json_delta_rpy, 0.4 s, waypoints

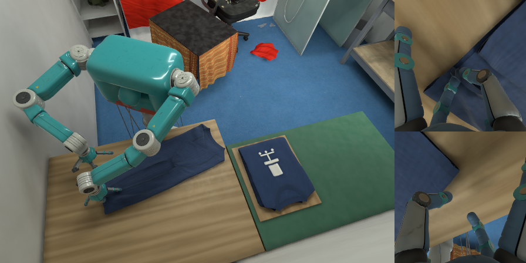R 439 -98 67, 0 -2 -100, -68 -73 1, 35, tips 0 -24 123, 96 0 109, 0 24 123, -96 0 108. L 576 24 28, 4 -3 -100, -70 -71 0, 0, tips 0 7 123, 83 0 118, 0 -7 125, -83 0 119. Base. Camera 682 545 1132, -48 -16 -86, -33 94 0

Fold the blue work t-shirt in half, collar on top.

{"right": {"thumb": {"thumb_x": 0.0, "thumb_y": -0.1, "thumb_z": 0.0}, "index": {"index_x": -0.2, "index_y": 0.0, "index_z": 0.3}, "middle": {"middle_x": 0.0, "middle_y": 0.7, "middle_z": 0.2}, "ring": {"ring_x": -0.1, "ring_y": 0.0, "ring_z": -0.1}}, "left": {"position": {"x": 0.0, "y": -0.1, "z": 0.1}, "grip": 0.31, "thumb": {"thumb_x": 0.0, "thumb_y": 18.3, "thumb_z": -0.5}, "index": {"index_x": 13.1, "index_y": 0.0, "index_z": -9.9}, "middle": {"middle_x": 0.0, "middle_y": -18.8, "middle_z": -1.6}, "ring": {"ring_x": -11.9, "ring_y": 0.0, "ring_z": -9.8}}}
